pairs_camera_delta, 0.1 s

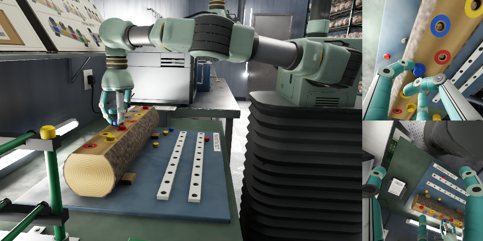R 135 -284 1035, -2 97 26, -10 26 -96, 142, tips 0 -82 147, 71 41 147, -71 41 147. L -184 -4 772, -2 97 26, 67 -18 72, 33, tips 0 -26 111, 22 -13 148, -20 -12 147. Base. Camera 331, 2 -97 -26

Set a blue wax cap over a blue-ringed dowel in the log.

R: position x=+0 y=+0 z=+0 | L: position x=+0 y=+0 z=+0 grip=-2 thumb thumb_x=+0 thumb_y=+0 thumb_z=-1 index index_x=-3 index_y=+2 index_z=+0 middle middle_x=+0 middle_y=+0 middle_z=+0 | base forward=+0 left=+0 turn_left=+0.0
